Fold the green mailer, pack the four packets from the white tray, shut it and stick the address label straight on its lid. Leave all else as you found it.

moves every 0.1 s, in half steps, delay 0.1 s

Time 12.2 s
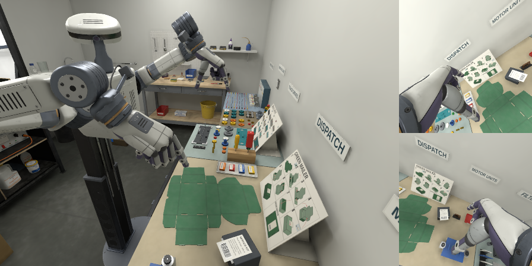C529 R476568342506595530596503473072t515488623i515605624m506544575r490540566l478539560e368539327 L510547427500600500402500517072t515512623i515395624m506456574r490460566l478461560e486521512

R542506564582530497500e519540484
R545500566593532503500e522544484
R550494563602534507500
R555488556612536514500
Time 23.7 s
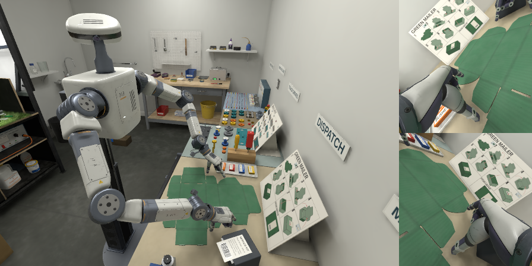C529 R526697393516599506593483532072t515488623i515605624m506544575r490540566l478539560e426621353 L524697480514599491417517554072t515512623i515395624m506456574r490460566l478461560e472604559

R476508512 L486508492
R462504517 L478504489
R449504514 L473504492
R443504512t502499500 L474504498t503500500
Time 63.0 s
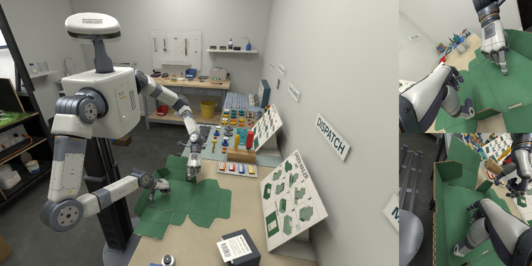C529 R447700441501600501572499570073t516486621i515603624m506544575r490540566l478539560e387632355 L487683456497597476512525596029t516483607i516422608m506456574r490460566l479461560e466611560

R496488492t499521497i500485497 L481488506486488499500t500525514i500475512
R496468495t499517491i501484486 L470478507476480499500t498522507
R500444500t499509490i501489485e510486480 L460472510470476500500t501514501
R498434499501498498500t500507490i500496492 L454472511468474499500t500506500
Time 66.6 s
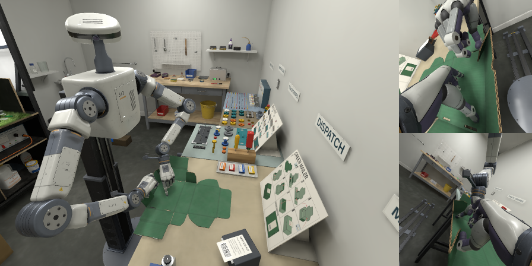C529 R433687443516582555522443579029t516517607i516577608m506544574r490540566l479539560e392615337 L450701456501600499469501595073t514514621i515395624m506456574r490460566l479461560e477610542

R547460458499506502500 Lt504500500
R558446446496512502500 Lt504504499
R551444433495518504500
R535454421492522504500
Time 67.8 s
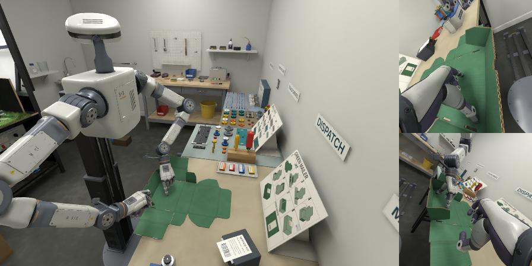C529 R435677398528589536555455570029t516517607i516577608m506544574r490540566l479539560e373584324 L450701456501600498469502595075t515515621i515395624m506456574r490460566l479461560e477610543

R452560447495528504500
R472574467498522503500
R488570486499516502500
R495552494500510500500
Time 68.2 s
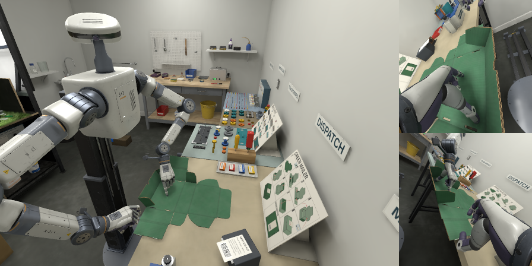C529 R426687387532591528567458561029t516517607i516577608m506544574r490540566l479539560e368585326 L450701456501600498469502595075t515515621i515395624m506456574r490460566l479461560e477610542

R498530499500506500500
R501512498
hold
Lt503501500
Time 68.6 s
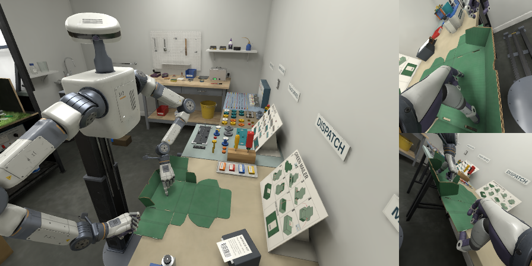C529 R425694386533590527570457557029t516517607i516577608m506544574r490540566l479539560e365591329 L450701456501600498469502595075t515515621i516395624m506456574r490460566l479461560e477610542

Li503497499
hold
hold
R504502498
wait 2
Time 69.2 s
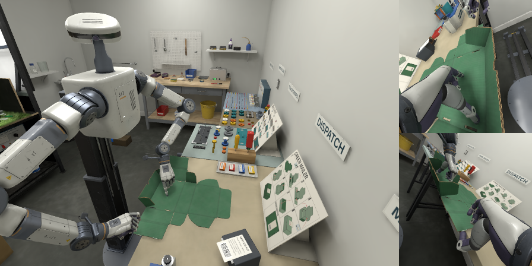C529 R425694386533591527570458557029t516517607i516577608m506544574r490540566l479539560e365591329 L450701456501600499469502595075t515515621i515395624m506456574r490460566l479461560e477610542

hold
R503512500 Li503496499
R502526501
R505546504
R510556507
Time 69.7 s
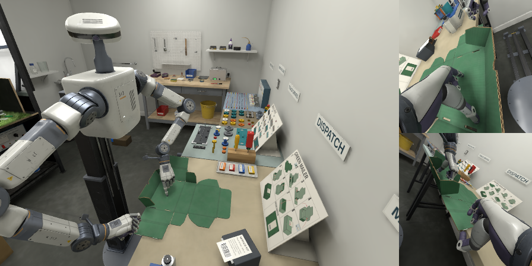C529 R425697386533591527570458557029t516517607i516577608m506544574r490540566l479539560e365593330 L450701456501600499469502595075t515515621i515394624m506456574r490460566l479461560e477610542

R524548515
R534530521 Lt504501499
R540504523
R539480522499496502500 Lt503501499
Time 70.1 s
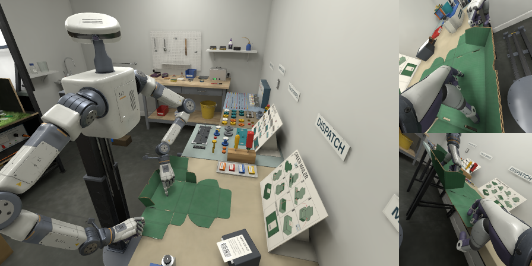C529 R429705389533590527570457557029t516517607i516577608m506544574r490540566l479539560e366603334 L450701456501600499469502595075t515515621i515394624m506456574r490460566l479461560e477610542

R529448522500490500500 Lt503503499
R519424522500484500500
R511410528500478500500
R511406538500472500500
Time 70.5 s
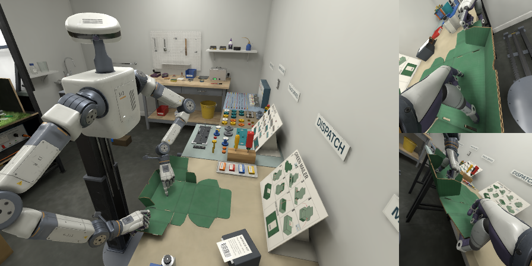C529 R434697393531591528567458561029t516517607i516577608m506544574r490540566l479539560e369599331 L450701456501600498469502595075t515514620i515394624m506456574r490460566l479461560e477610542

R513412552500470500500
R516422562502470501500
R517434573502470501500
R519444577502472501500
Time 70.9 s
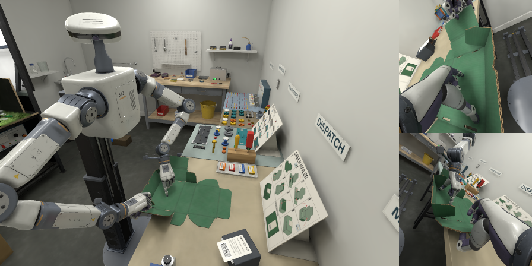C529 R436680404525591533554458573029t516516607i516577608m506544574r490540566l479539560e376589325 L450701456501600498469502595075t515515620i515394624m506456574r490460566l479461560e477610542

R520458583500474500500 Li503498499
R522470584500476500500e573526503
R520480573502480501500e576524505
R513490552502484501500e566514505
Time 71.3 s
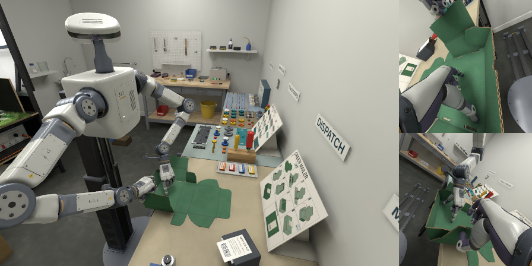C529 R439671420519591537539458582029t516516607i516577608m506544574r490540566l479539560e388590324 L450701456501600498469502595075t515515620i515394623m506456574r490460566l479461560e477610543

R502500507500488500500e534492498 Li503499500
R491510456500490500500
R485520414500488500500
R482528394502486501500 Li503501501
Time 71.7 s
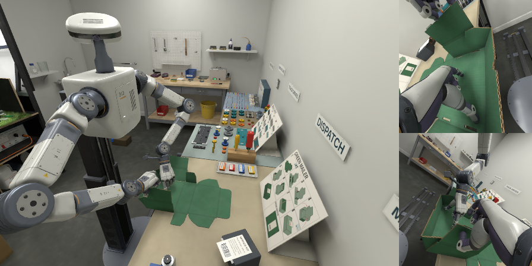C529 R440670423515591539532458585029t516517607i516577608m506544574r490540566l479539560e395590324 L450701456501600498469502595075t515515620i515393623m506456574r490460566l479461560e477610542

R489530389502484501500t501500500 Li503503501
R499526389500482500500 Li503505502
R521518398500482500500 Lt503502500i503506502
R547510415499486502500 Li503508503
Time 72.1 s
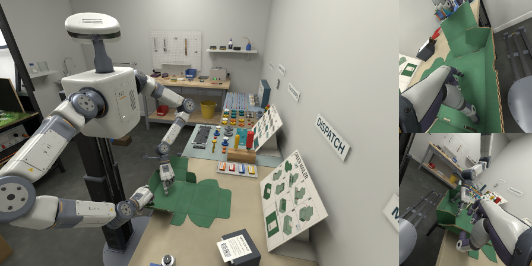C529 R437675402511591541522458588029t516517607i516577608m506544574r490540566l479539560e390582322 L450701456501600498469502595075t515515620i515394623m506456574r490460566l479461560e477611543

R577504435 Li503509503
R596500455496498502500 Li503511504
R606506475494500501500 L497524508504500498500i503512504
R604520498493500502500 L496524509505500494500i503513504
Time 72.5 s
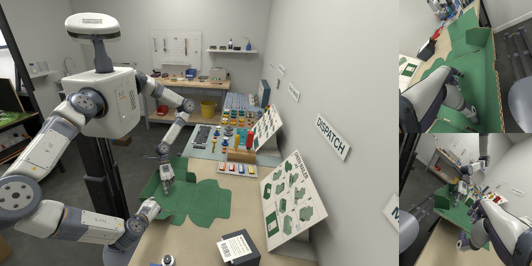C529 R450676388508591541517458589029t517517607i516577608m506544574r490540566l479539560e395584322 L450701455501600498469503595076t515517620i515396624m506456574r490460566l479461560e477611543

R597536518492500501500 L494524511502500487500
R591548536490500500500 L493526510500500477500
R571560546492500501500 L493524512498498476500i502510502e457542518
R550570550494500501500 L495524514499498482500e456538522
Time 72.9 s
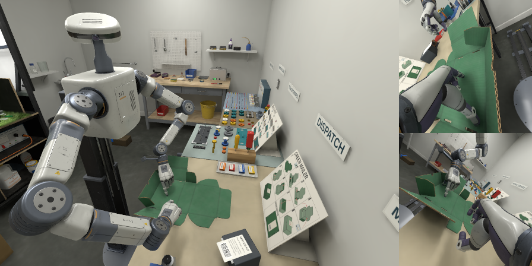C529 R469682390507593536517463591029t517517607i516577608m506544574r490540566l479539560e410592327 L450701455511599497470506595077t515519619i516399625m506456574r490460566l479461560e474614543

R530572543 L498524513498500489500t504498501i502508501e466528519
R518570536
R509556524
R505540514 Li502511503
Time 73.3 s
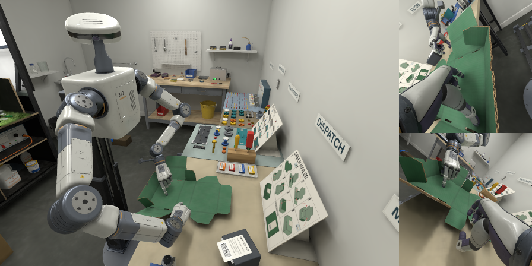C529 R476696398506594534517465592029t517517607i516577608m506544574r490540566l479539560e420603335 L449701455520598496470510595077t514518619i515397624m506456574r490460566l479461560e469618546

R504520505
R500508503 L500524513
Li503511503
hold
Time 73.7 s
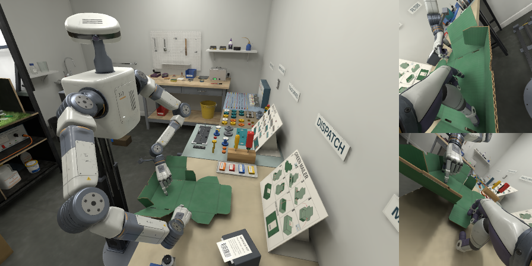C529 R476701400507594534517465592029t517517607i516577608m506544574r490540566l479539560e421607338 L449701455520598496470510595076t514518619i515398624m506456574r490460566l479461560e469618546

hold
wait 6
R503502502
R504502508
R505500516
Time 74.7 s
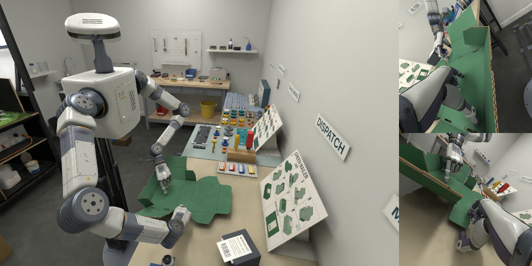C529 R476701400507594534517465592029t517517607i516577608m506544574r490540566l479539560e421607338 L449701455520598496470510595076t514518619i515398625m506456574r490460566l479461560e469618546

R507494528
R509484532502500501500
R508464529506500499500t499500500 L502524511500500503500
R506448525511500498500 L502524511501500506500
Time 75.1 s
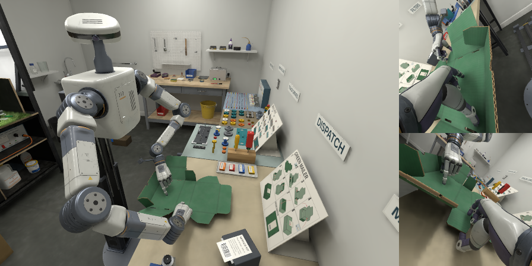C529 R477700405507594534517465592029t517517607i516577608m506544574r490540566l479539560e422607338 L449701455520598496470510595076t514518619i515398625m506456574r490460566l479461560e469618546

R510444530512500497500 L503524512504500511500
R512450544511500498500 L504524511505500516500
R517468558503500500500 L504524511506500519500
R515486569496500502500 L504524511506500522500
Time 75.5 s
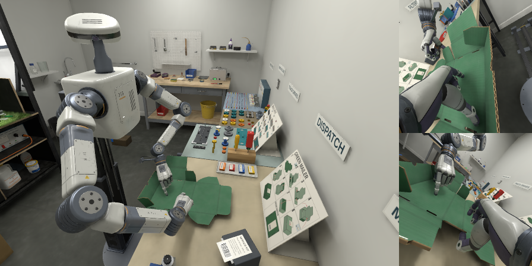C529 R479690411508591541517458589030t516516607i516577608m506544574r490540566l479539560e422605336 L449701455515599497470508595076t514518619i515397624m506456574r490460566l479461560e471617546

R516508572492500501500 L502524511506498519500
R514522571490500503500 L502524511505498516500
R513536565489500502500
R512540554489500502500 L500524510507500508500
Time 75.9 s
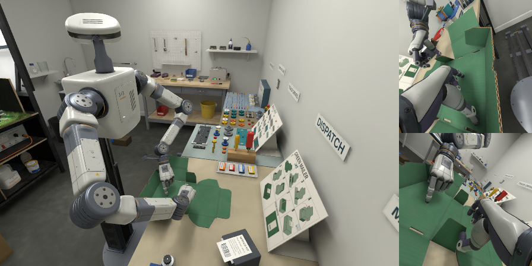C529 R481690424507593537517462591029t516516607i516577608m506544574r490540566l479539560e429605341 L450701455503600497469504595076t514517619i515397624m506456574r490460566l479461560e473613545

R509532534
R505516514494500501500
R496494485493502502500
R490478463488500503500
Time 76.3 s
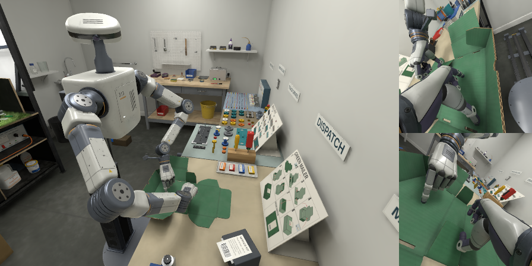C529 R483696432506595532517468593029t516516607i516577608m506544574r490540566l479539560e436608347 L450701455501600497470503595076t515517619i516397624m506456574r490460566l479461560e474613546

R485478444479500504500
R483488442472500507500
R486498452474500505500
R491504466479500504500
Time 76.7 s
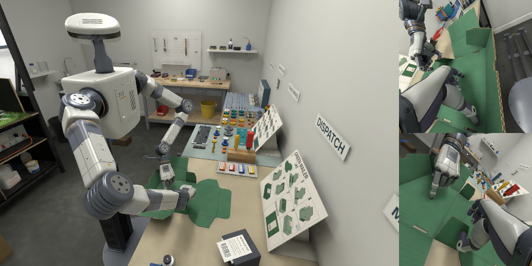C529 R480692423504598519518480596029t516517607i516577608m506544574r490540566l479539560e439596342 L450701455501600497469503595076t515517619i516397624m506456574r490460566l479461560e474613546

R496506482
Li502512503
R501502498
hold
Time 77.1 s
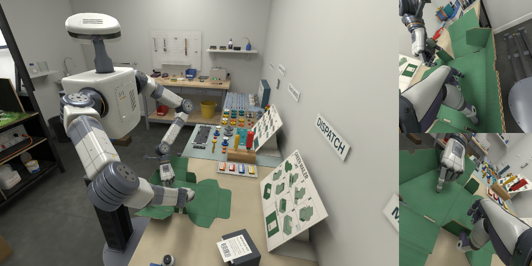C529 R479693418502599510519489598029t516517607i516577608m506544574r490540566l479539560e443590342 L450701455501600497470503595076t515517619i516397624m506456574r490460566l479461560e474613546

hold
hold
hold
hold
hold
Li501512503
hold
hold
hold
hold
hold
hold
hold
hold
hold
Li502512503
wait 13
R501500498499500502500t501505500i500495500
R501502498497500500500
R501502496497500500500i501495500
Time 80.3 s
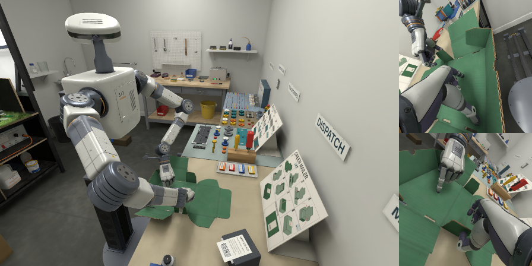C529 R478693417502599510519490598028t516517607i516576608m506544574r490540566l479539560e443589342 L450701455501600497470503595076t515517619i515397625m506456574r490460566l479461560e474613546

R502502494496500502500t501503500i501495500 Li503512503
R502500491494500501500i501495500
R502502491494500501500i500495500
R500502493494500501500t500503499i500495500
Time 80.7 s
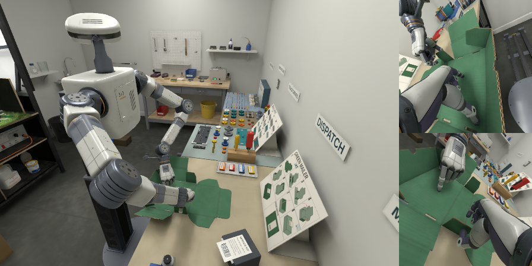C529 R479693416502600507519493598019t517522607i517569608m506544574r490540566l479539560e445587343 L450701455501600497470503595076t515517619i515397625m506456574r490460566l479461560e474613546

R500502493496500502500t500504499i500495500
R502502494496500502500t500504500i500495500
R502502491494500501500t501504500i501495500 Li502512503
R503502492494500501500i501495500
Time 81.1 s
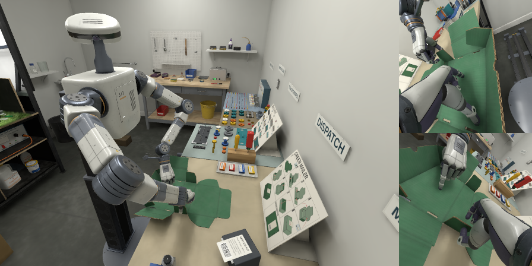C529 R478693415501600504519496598012t517526606i518563608m506544574r490540566l479539560e447585344 L450701455501600497470503595076t515517619i516397625m506456574r490460566l479461560e474613546

R502502494494500501500t501503500i501495500
R502502494496500502500t500504500i501495500
R499502494t499504500i500495500
R501500496t499504500i500495500
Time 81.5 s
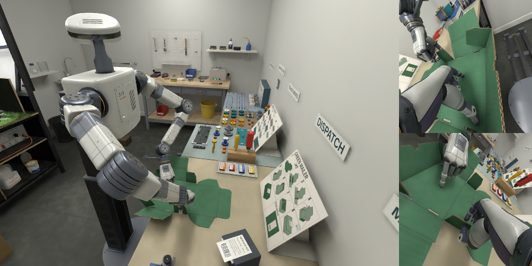C529 R478693413501600501519499598006t518530607i519558608m506544574r490540566l479539560e449583345 L450701455501600497470503595076t515517619i516397625m506456574r490460566l479461560e474613546

R501500496t500504500i500495500
Rt500504500
R502502497t500504499
Rt500502499
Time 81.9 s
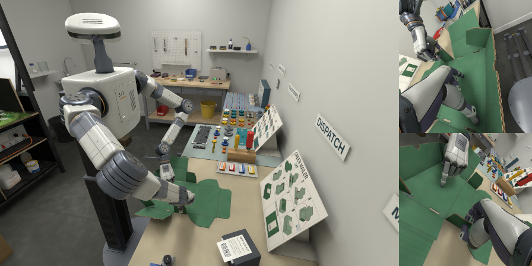C529 R478693413500600500519500598000t517535607i519553608m506544574r490540566l479539560e449582344 L450701455501600497470503595076t515517619i516397625m506456574r490460566l479461560e474613546

Rt501503498i501495497m500500499r500500499l500500499
Rt501509495i502489493m500500497r500500497l500500497
Rt502515491i503485489l501500497
Rt502514491i503487490m500500497r500500497 Li501512503
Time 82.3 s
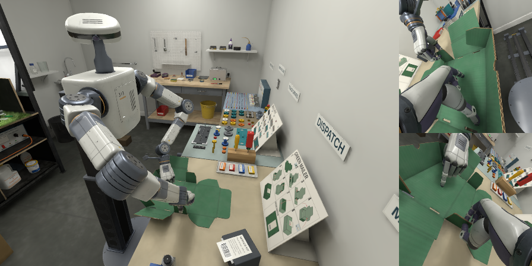C529 R478693412500600500519500598000t518536606i520551608m506544572r490540564l478539558e449583344 L450701455501600497470503595076t515517619i516397625m506456574r490460566l479461560e474613546

Rt501509495i502491494m500500497r500500497l501501497
Rm500500497
R501500498t501511494i502490493m500500497r500500497
Rt502513492i503488491m500500497r500501497l500500498
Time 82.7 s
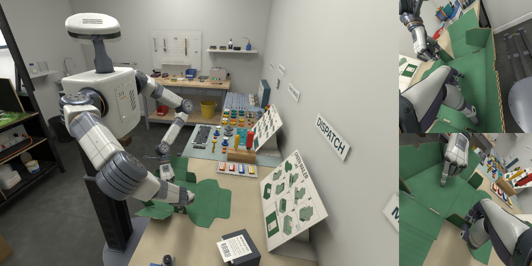C529 R478693413500600500519499598000t518536606i519551608m506544569r490540560l479540555e449583344 L450701455501600497470503595076t515517619i515397625m506456574r490460566l479461560e474613546

Rm500500497l500500498
Rt501512493i502489492m500500497r500501497l500500498
Ri503488491m500500497l500501498
Rm500500497r500501498
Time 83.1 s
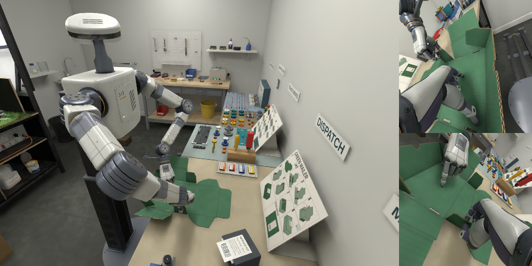C529 R478693413500600501519499598000t518537606i519551608m506545565r490541557l478541552e449583344 L450701455501600497470503595076t515517619i515397625m506456574r490460566l479461560e474613546

Rt501508495i502492494m500500497
Rt501509495i502491494m500501498r500501499l500501499
Rt501508495r499501499
Rt501507496i502493495r499502499 Li502512503
hold
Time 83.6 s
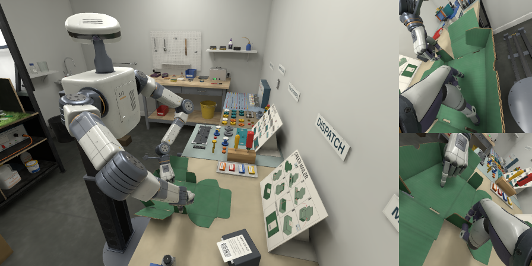C529 R478693413500600500519499598000t518536606i519551608m506546562r490543555l478542551e449583344 L450701455501600497470503595076t515517619i515397625m506456574r490460566l479461560e474613546

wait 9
R494496501498500496500
R486490502496500492500
R472484507495500486500
R461482508496500482500i502492494
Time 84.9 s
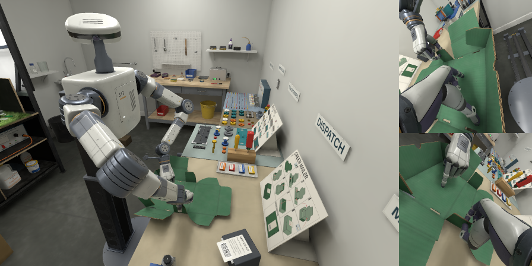C529 R477692413504600499519500598000t518536606i519551608m506546562r490544555l478542551e449581344 L450701455501600497470503595076t515517619i515397625m506456574r490460566l479461560e474613546

R454484508497500480500t501510495i502490493e499478494
R452490507497500480500t501512494i502488492e484500485
R450498507496500482500t502514492i503486490e476516482 Li501511502
R446506509494498481500t502516490i503485488e473528482 Li500511502
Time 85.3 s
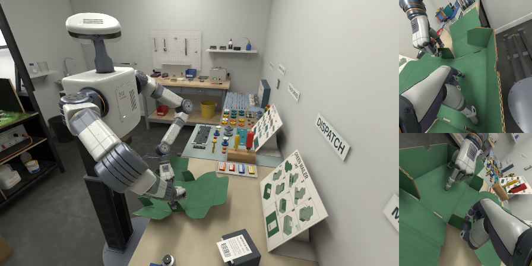C529 R470689414518598497519500598000t517537606i520551608m506546562r490544555l478542551e450576343 L450701455501600496470504595076t515518619i517397625m506456574r490460566l479461560e474613546

R444514511494498481500t503517489i503484487e464542481
R446524509494500481500e456556479
R455530506496500482500e452560481 L501522508i499512503
R465530504498500486500e457556488 L501516508
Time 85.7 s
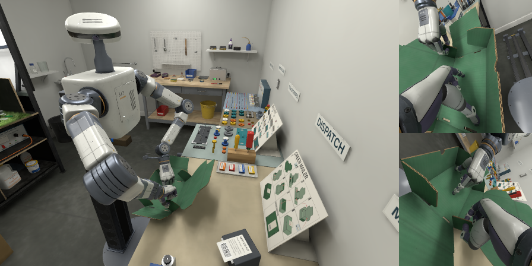C529 R461691416532595494519500598000t516536606i520551607m506546562r490544555l478542551e444582340 L449701455501600496470504595076t515518619i517397624m506456574r490460566l479461560e474613546

R482524501499500492500e466542492 L504508508
R493520500498500496500e476528495 L511496506i498512502
L523490502
L540490497t499498502
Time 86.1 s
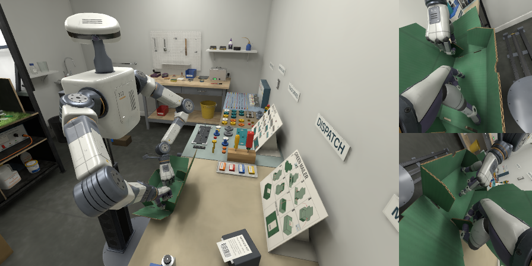C529 R457693417537593493518500598000t517536605i520550607m506546561r490544555l478542551e437590337 L450700456501600499470501595073t518517620i516403626m506456574r490460566l479461560e475612545

R505510496 L553494492t498496503e526472485
R511510496 L561498489i500491499e528470483
R525510494e491508498 L564500488t498497501i500487497e525472484
R543510492e493510500 L564500491i501489497e521474488
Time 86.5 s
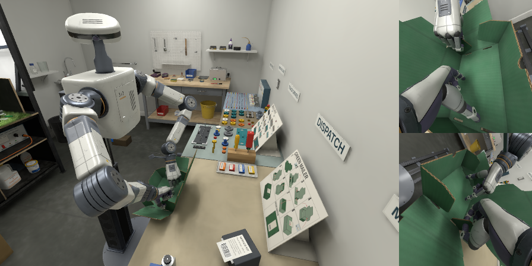C529 R458693417537593493518500598000t517536605i520550607m506546561r490544555l478542551e437590337 L460699455500600500469500595069t516513623i515403626m506456574r490460566l479461560e479607543

R557512490t504517489i503485489e497508500 L565500494e518474489
R564512491 L564502495i500495498e518474489
R566510492 L562500494e517476488
R566510492 L561502496e515478486
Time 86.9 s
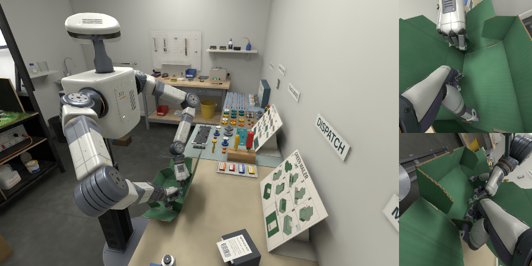C529 R468693416537593493518500598000t517536605i520550607m506546561r490544555l478542551e437590338 L472699454500600500469500595070t515512623i515399625m506456574r490460566l479461560e483601541

R559510492 L556500495e515478486
R546512492 L542502497e511484488
R532512494 L527502498e506492492
Le502496497
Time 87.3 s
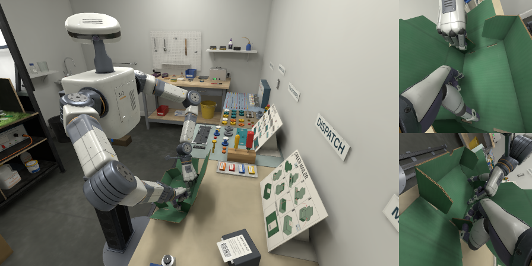C529 R477693416537593493518501598000t517536605i520550607m506546561r490544555l478542551e442588340 L482699453500600500469500595070t515512623i515399625m506456574r490460566l479461560e486597538

hold
hold
hold
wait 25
L500482500
